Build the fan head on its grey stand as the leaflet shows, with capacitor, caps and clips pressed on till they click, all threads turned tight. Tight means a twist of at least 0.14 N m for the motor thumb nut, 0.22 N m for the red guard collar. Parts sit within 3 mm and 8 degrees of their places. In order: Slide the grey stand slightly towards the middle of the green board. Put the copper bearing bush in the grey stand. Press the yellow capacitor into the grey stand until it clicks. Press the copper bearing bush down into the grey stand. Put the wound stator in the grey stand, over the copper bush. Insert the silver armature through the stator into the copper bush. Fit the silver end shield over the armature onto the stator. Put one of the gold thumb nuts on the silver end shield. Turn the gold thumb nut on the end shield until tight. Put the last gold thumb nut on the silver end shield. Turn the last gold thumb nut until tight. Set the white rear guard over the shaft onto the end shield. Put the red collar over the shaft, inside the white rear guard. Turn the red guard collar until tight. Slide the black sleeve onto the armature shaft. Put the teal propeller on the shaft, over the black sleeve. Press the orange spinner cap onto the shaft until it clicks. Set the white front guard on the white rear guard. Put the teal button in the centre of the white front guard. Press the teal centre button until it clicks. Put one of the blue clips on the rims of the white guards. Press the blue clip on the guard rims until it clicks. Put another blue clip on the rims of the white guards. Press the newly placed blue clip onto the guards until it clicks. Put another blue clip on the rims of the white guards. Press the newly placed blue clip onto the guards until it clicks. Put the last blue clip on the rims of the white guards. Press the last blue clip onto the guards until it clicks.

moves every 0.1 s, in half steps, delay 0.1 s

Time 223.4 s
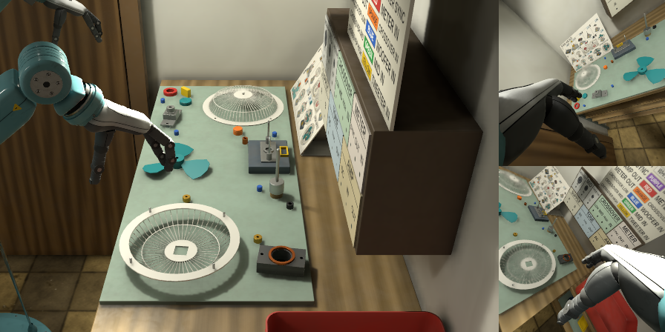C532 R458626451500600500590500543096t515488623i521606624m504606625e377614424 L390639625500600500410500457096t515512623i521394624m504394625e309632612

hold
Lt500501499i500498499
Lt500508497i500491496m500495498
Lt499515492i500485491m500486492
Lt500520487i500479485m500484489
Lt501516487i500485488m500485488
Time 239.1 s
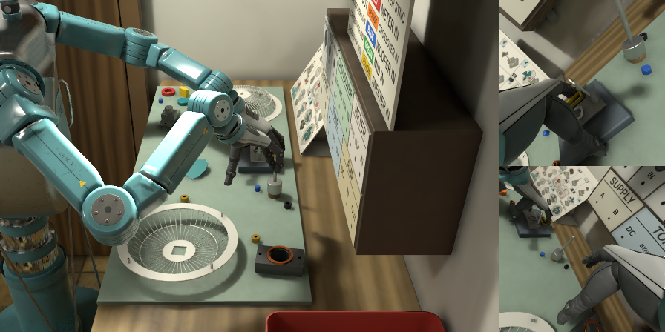C532 R507675522500600500586500550096t515488623i521606624m504606625e444657459 L511705590502600500400502499096t516513622i521387620m504388623e429647635

Lt500501500i500498499m500498498
Lt500503499i500496497m500496497
Lt500511494i500492494m500492493
Lt499511494m500492494
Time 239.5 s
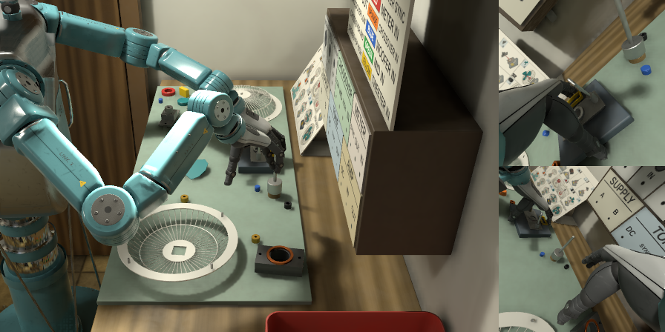C532 R507675522500600500586500550096t515488623i521606624m504606625e444657459 L511705590502600500400502499096t516517621i521383617m504383619e429647635

Lt500507496i500497498m500496498
L500498500i500501501m500501501
L497492499i500504503m500504503
L495482498501500502500t500499500m500503502
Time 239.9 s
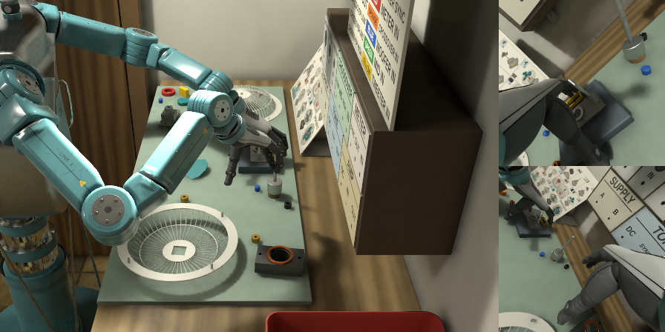C532 R507675522500600500586500550096t515488623i521606624m504606625e444657459 L511705590502600500400502499096t516524617i521381616m504381618e429647636

L496458497
L499436498
L500436500
L498454501
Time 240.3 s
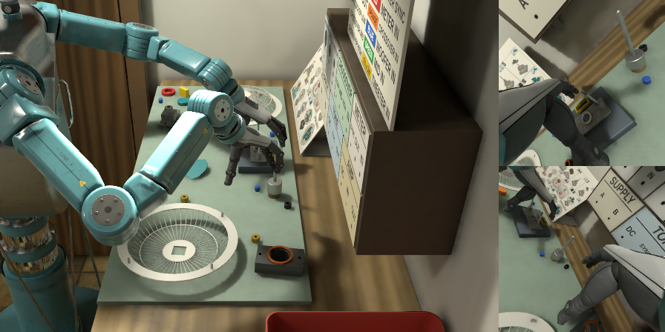C532 R507675522500600500586500550096t515488623i521606624m504606625e444657459 L511693589501600500400501499096t516523617i521383617m504382619e430642638

L500482500
L500508500
L500516500
hold
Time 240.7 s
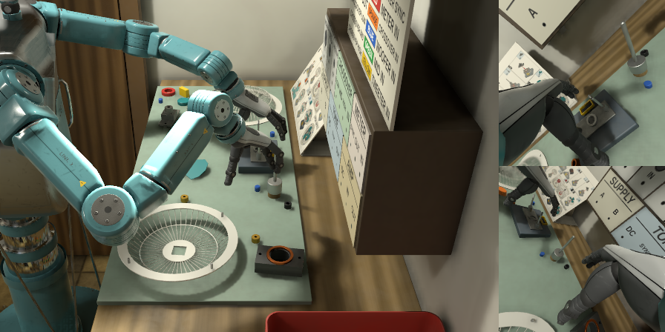C532 R507675522500600500586500550096t515488623i521606624m504606625e444657459 L511693590501600500400501499096t516523617i521383617m504382619e430642638

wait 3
Lt500498501i501503502m501501500
Lt500495504i502506505m501505503
Lt501492505i502510506m502508505
Lt502491504m502509505
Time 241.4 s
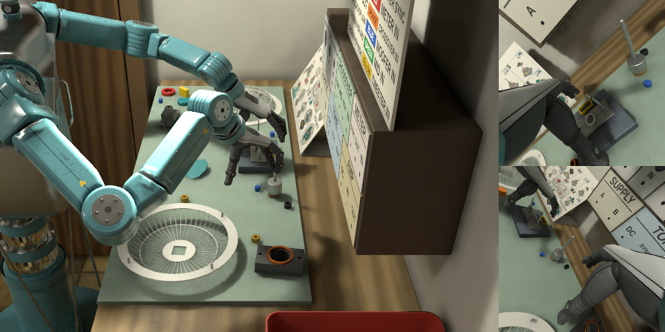C532 R507675522500600500586500550096t515488623i521606624m504606625e444657459 L511693590501600500400501499096t516520620i523386621m505385621e430642638

Lt499493503i501506503
Lt499497501m501504502
hold
hold
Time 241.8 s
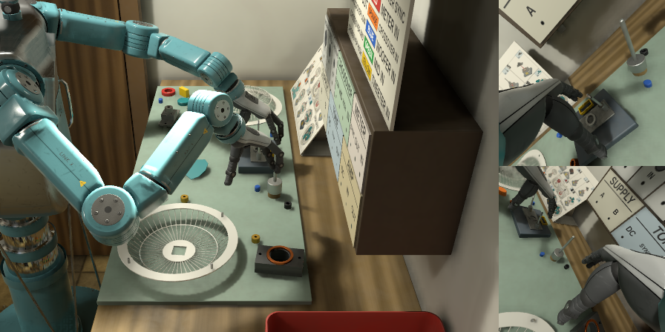C532 R507675522500600500586500550096t515488623i521606624m504606625e444657459 L511693590501600500400501499096t515513623i524394624m507393625e430642638

L500490500
L500476500
L499450503e505470509
L497430508e505460515
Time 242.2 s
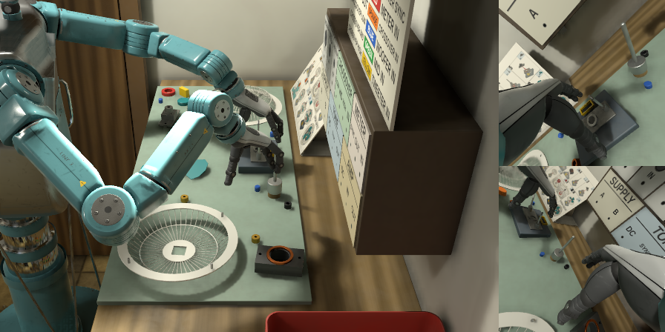C532 R507675522500600500586500550096t515488623i521606624m504606625e444657459 L511689590501600500400501499096t516513623i524394624m507394625e431639639

L489422528500494500500e498460532
L478430554500488500500t500495502i500506501m500502500
L468458579500484500500t500490502i500512501m500508500
L465494590499482503500t500486501i500514501m500512500
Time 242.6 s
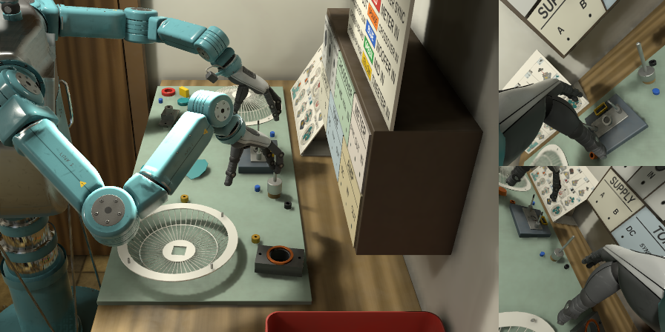C532 R507675522500600500586500550096t515488623i521606624m504606625e444657459 L507674598502600500400502494096t516510624i524398625m507395625e428633649

L469532581499482503500t500488500i500512500m500512500
L478558558501486502500i500512500m500512500
L487572531i500511500m500512500e480530519
L495570512t499498498i500512500m500512500e488528504
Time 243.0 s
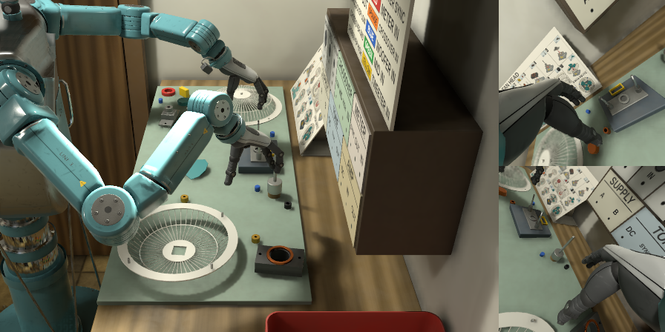C532 R507675522500600500586500550096t515488623i521606624m504606625e444657459 L502682613500600500402500482067t516495625i524416625m507411625e422638658

L499554503500500500500t499492500i500512500m500512500e494522496
L500536500t500488500i500512500m500512500
L500516500t500488500i500505500m500512500
L500506500t500489500i500504500m500505500
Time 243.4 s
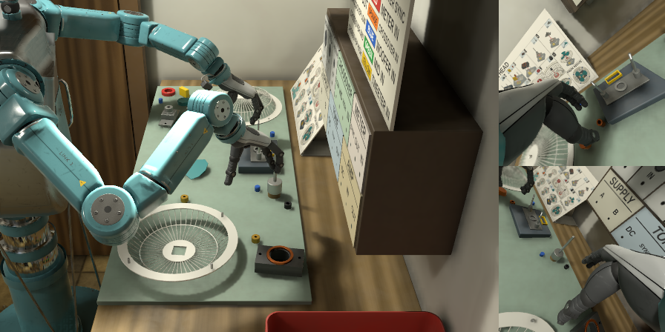C532 R507675522500600500586500550096t515488623i521606624m504606625e444657459 L501692614500600500402500482043t515486625i524430626m507427626e421642657

Lt500489500m500504500
Lt500497499i500504499m500504499
Lt501483495i499511497m499511496
Lt500497500i500500501m500501500
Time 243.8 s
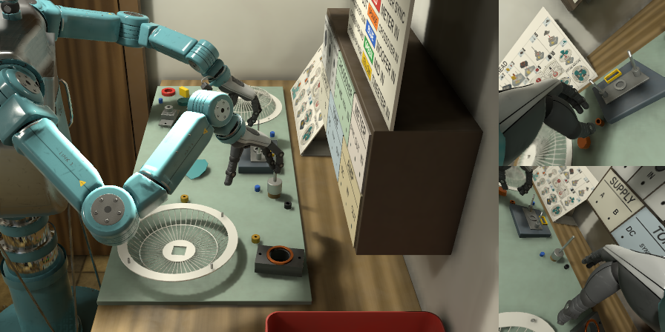C532 R507675522500600500586500550096t515488623i521606624m504606625e444657459 L501692614500600500402500482027t515476624i524435625m507434625e421642657

Lt501490498i499503499m500503499
Lt499506502i500495501m500495502
Lt500504501
L500506500i501496501
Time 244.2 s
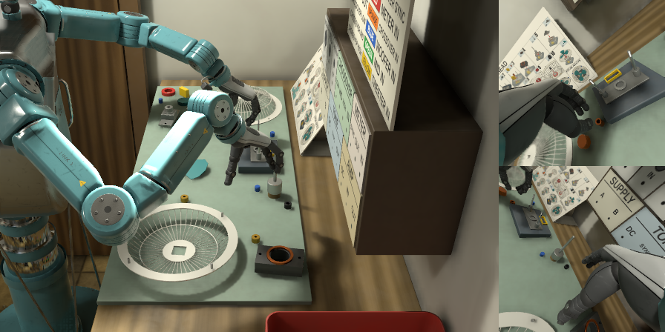C532 R507675522500600500586500550096t515488623i521606624m504606625e444657459 L501692614500600500402500482020t515470623i523436625m506435625e421642657

L499514498
L499528498
L500538500500498500500
L500544500
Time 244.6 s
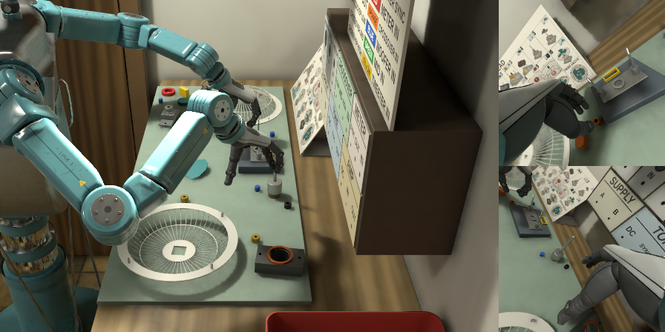C532 R507675522500600500586500550096t515488623i521606624m504606625e444657459 L501696613500600500402500482024t515473624i524434625m506433625e420645656

L500542500
L500532500
L500518500
L500508500
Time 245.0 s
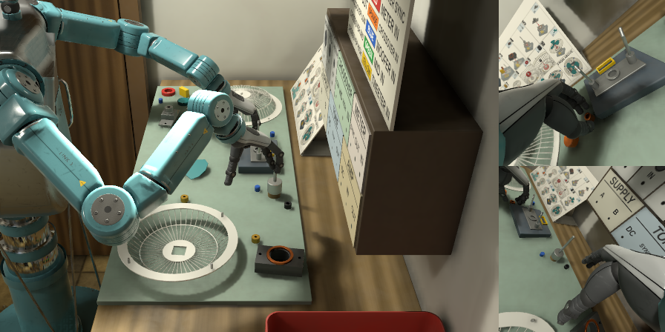C532 R507675522500600500586500550096t515488623i521606624m504606625e444657459 L501704613500600500402500481025t515473624i524434625m506433625e420648655

hold
hold
Lt500498501i500503500m500503500
Lt500496501i500505500m500505500
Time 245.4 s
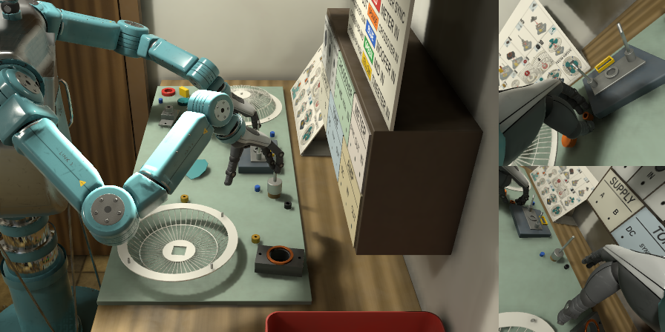C532 R507675522500600500586500550096t515488623i521606624m504606625e444657459 L501705613500600500402500481024t515473624i524434625m506434625e420648655

Lt500496500i500505500m500505500
Lt500494500i500505500m500505500
Lt500495500i500505500m500505500
Lt500495500i500505500m500505500
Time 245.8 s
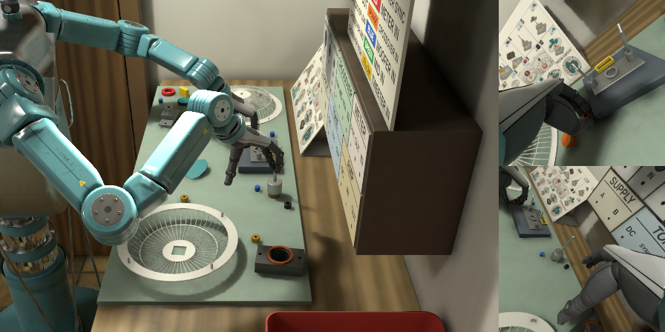C532 R507675522500600500586500550096t515488623i521606624m504606625e444657459 L501705613500600500402500481011t516467625i524441626m506440626e420648655

Lt500499500i500506500m500505500
Lt500496499i499502499m500502499
Lt500490496i499503498m500503497
Lt501484495i498504498m500505497
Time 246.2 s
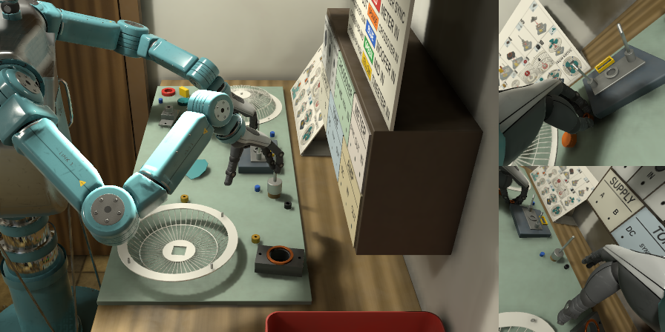C532 R507675522500600500586500550096t515488623i521606624m504606625e444657459 L501705613500600500402500481008t516466625i524443625m506442625e420648655

Lt501484495i499506498m500506497
Lt501486496
Lm499507497
Li498507497
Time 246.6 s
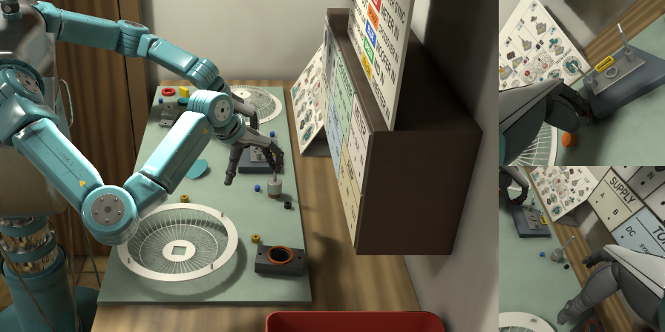C532 R507675522500600500586500550096t515488623i521606624m504606625e444657459 L501705613500600500402500481007t516464624i524443625m506442625e420648655

hold
hold
L500490500
L500478500
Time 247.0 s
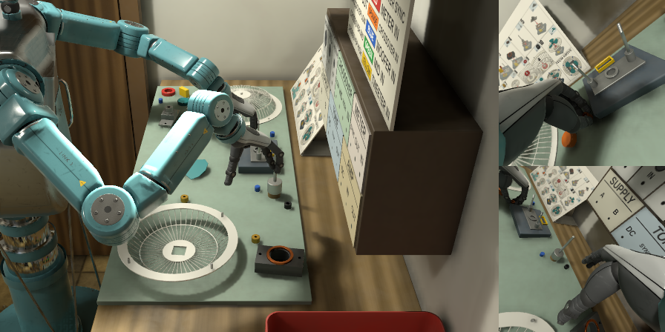C532 R507675522500600500586500550096t515488623i521606624m504606625e444657459 L501704613500600500402500481006t516464624i524443625m505442625e420648655

L500458500
L500440500e506466512
L500420500
L501408497
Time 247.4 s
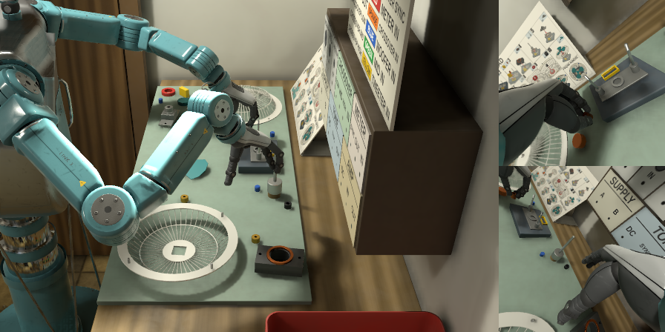C532 R507675522500600500586500550096t515488623i521606624m504606625e444657459 L501692613500600500402500481006t516464624i524443625m505442625e421642657

L505402488500504500500
L514408475500506500500
L526434449499512503500t500487496
L537464427499516503500e537472441
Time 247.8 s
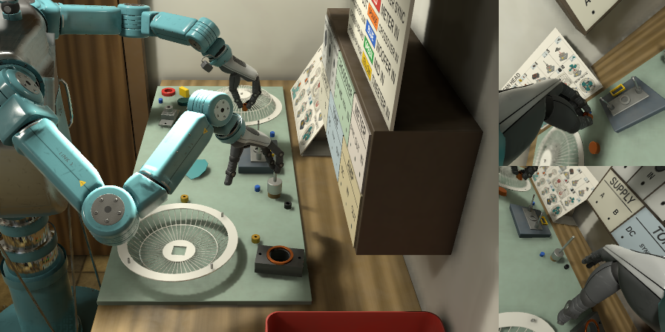C532 R507675522500600500586500550096t515488623i521606624m504606625e444657459 L504674608500600500401500486006t516464624i524443625m505442625e425633654

L542500420500518500500e537488432
L540526424501518497500
L526552446499512498500
L516566469499506498500
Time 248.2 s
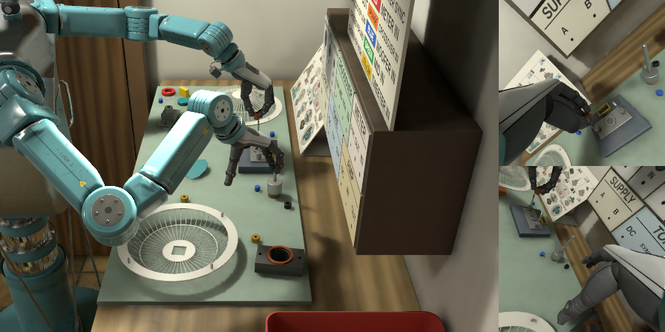C532 R507675522500600500586500550096t515488623i521606624m504606625e444657459 L512678592500600500400500498006t516464624i524443625m505442625e432634640

L506572490
L501566497500502500500
L500548500
L500530500
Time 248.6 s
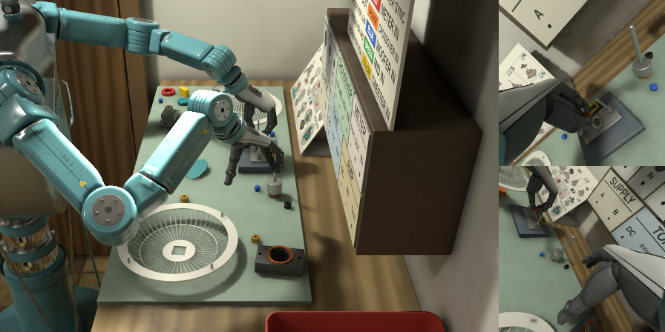C532 R507675522500600500586500550096t515488623i521606624m504606625e444657459 L512691591499600500400499499006t516464624i524443625m505442625e431641637

hold
L500504500
hold
Lt499487495i499506498
hold
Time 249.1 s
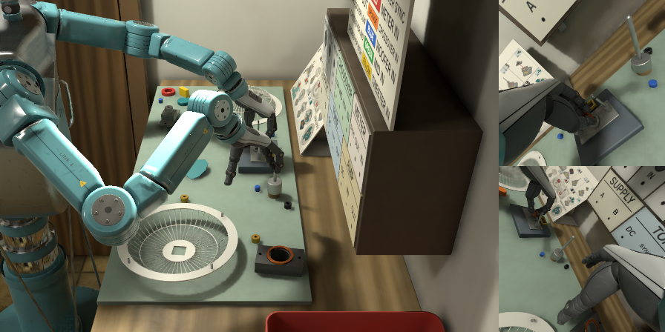C532 R507675522500600500586500550096t515488623i521606624m504606625e444657459 L513693591500600500400500499006t516464624i524443625m505442625e431642637

hold
L495508503500500487500
L490516503501500475500e481520534
L492518502499500480500e486516525
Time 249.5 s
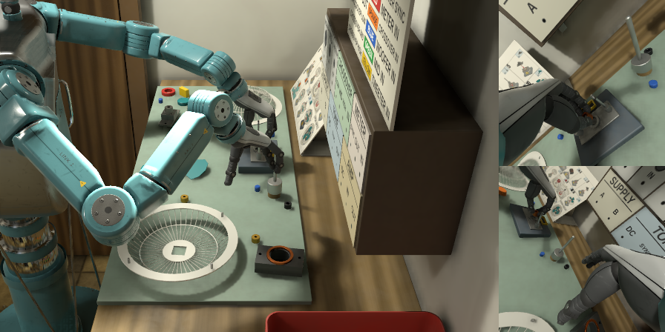C532 R507675521500600500586500550096t515488623i521606624m504606625e444657459 L512694591506600500400506499006t515464624i524443625m505442625e429644641

L497514499
L497510499499500503500
L496504500500500509500
L503506501501500515500
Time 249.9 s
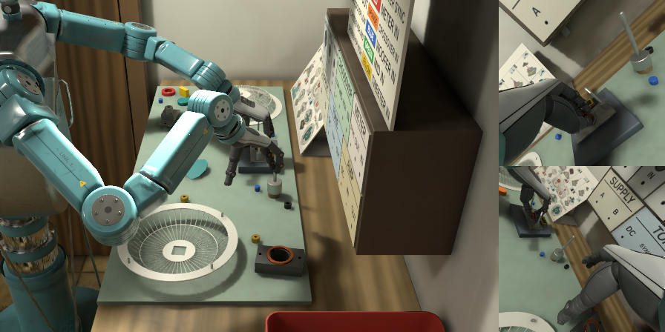C532 R507675522500600500586500550096t515488623i521606624m504606625e444657459 L511696591510599499401510499006t515464624i524443625m505442625e428645641

L507506501501500520500t500488496m500508496
L506504499501500515500
L503504501
hold
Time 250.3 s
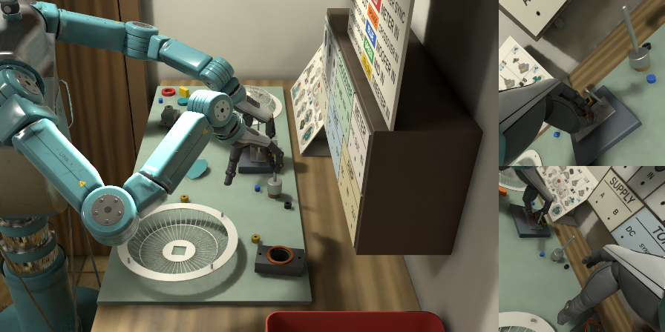C532 R507675522500600500586500550096t515488623i521606624m504606625e444657459 L512697591500600500400500499006t515464624i524443625m505442625e430643637

hold
L500490500
L500480500
L501480502
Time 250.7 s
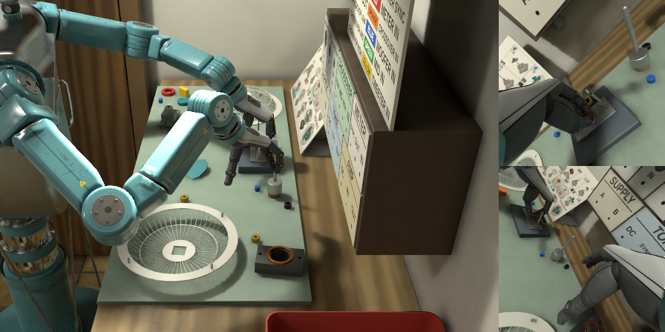C532 R507675522500600500586500550096t515488623i521606624m504606625e444657459 L512695591500600500400500499006t515464624i524443625m505442625e430642637

hold
L500498500
hold
hold
L499506498500500487500
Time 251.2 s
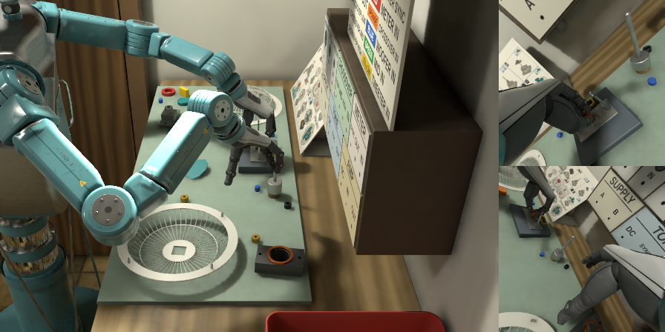C532 R507675522500600500586500550096t515488623i521606624m504606625e444657459 L512694591500600500400500499006t515464624i524443625m505442625e430641638

L497510499501500475500
L496514500499500480500
L497512499
L497508499499500503500
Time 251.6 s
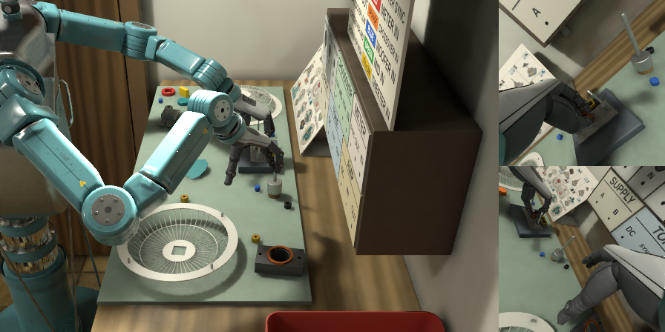C532 R507675522500600500586500550096t515488623i521606624m504606625e444657459 L512696591512599500401512499006t515464624i524443625m505442625e428645641

L497506499500500509500
L502506499501500515500
L507508501501500520500
L507506501500500513500
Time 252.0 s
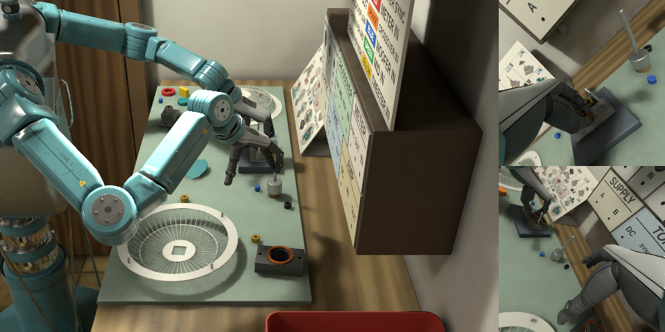C532 R507675522500600500586500550096t515488623i521606624m504606625e444657459 L512697591504600500400504499006t515464624i524443625m505442625e430643638

hold
hold
L500508500t502483494i498508497m500510496
L500510500t504469485i496515494m500516492
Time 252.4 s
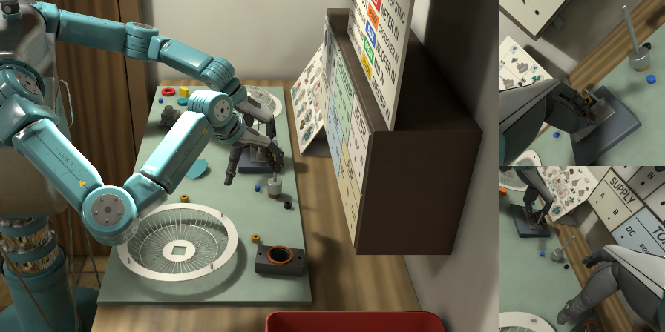C532 R507675522500600500586500550096t515488623i521606624m504606625e444657459 L512697591500600500400500499006t515464624i524444625m505442625e430643637

L501506502t507457474i495521489m499522487
L500500500t504466483i497516493m499518491
Lt501488496i499506498m499507497
Lt500503501i499498501m502499500
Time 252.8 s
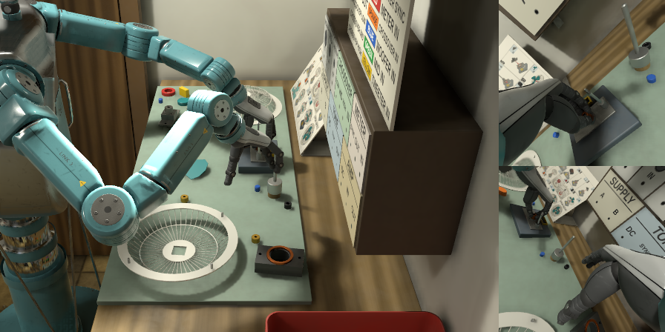C532 R507675522500600500586500550096t515488623i521606624m504606625e444657459 L512697591500600500400500499000t515459623i525446624m501444624e430643637

Lt500507501i500497500m504497500
Lt499506501i499498500m502498500
Lt499504500i499499499m501498499
Lt500505501i500495500m501496500
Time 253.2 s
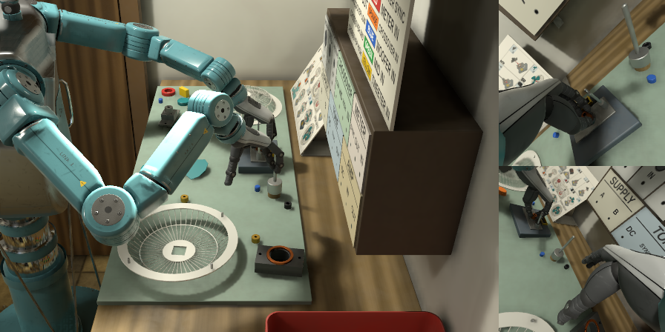C532 R507675522500600500586500550096t515488623i521606624m504606625e444657459 L512697591500600500400500499011t515466624i525441625m505439625e430643637

Li499494500m501495499
Lt500503500i499494500m501496500
Lt500502500i499498500m500499500
L500498500
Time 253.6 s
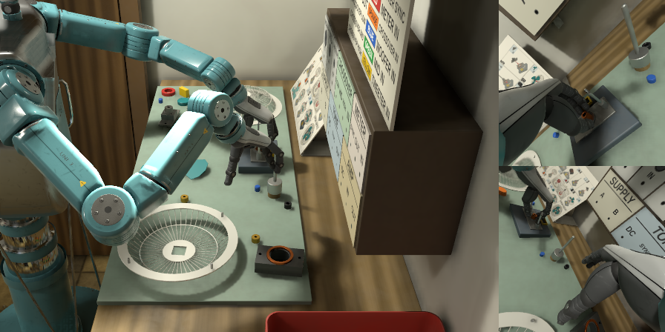C532 R507675522500600500586500550096t515488623i521606624m504606625e444657459 L512697591500600500400500499021t515470624i524435625m506434625e430643637

L500492500
L500486500
L500476500e505482504
L500468500
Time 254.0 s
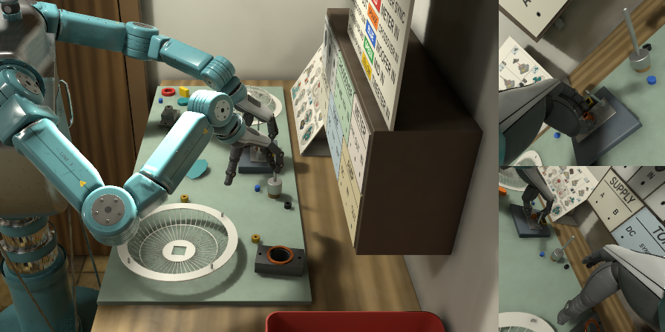C532 R507675522500600500586500550096t515488623i521606624m504606625e444657459 L512695591500600500400500499021t515471624i523435625m506435625e430641637

L501470502
L500482500
L500490500
hold
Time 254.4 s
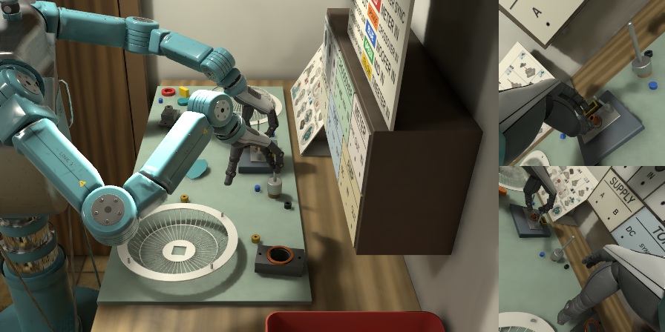C532 R507675522500600500586500550096t515488623i521606624m504606625e444657459 L512690591500600500400500499021t515471624i523435625m506435625e431639638

hold
hold
R500498500
Re504504500 L500498500e504502503
R500498500e509510500 Le505508506
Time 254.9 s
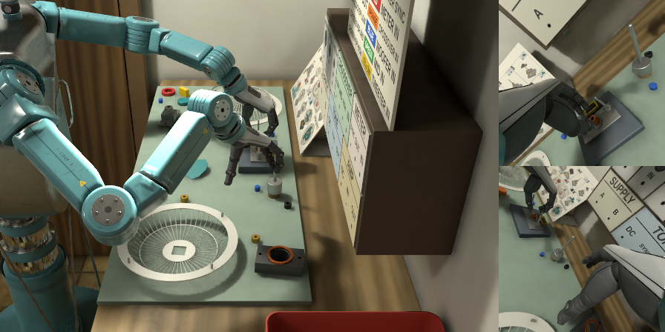C532 R507675522500600500586500550096t515488623i521606624m504606625e445657459 L512689591500600500400500499021t515471624i523435625m506435625e431639638

Re513516500 L500498500e509514509
Re516518501 Le510516511
Re519522502 Le511520512
R500496500e521524503 Le514522513
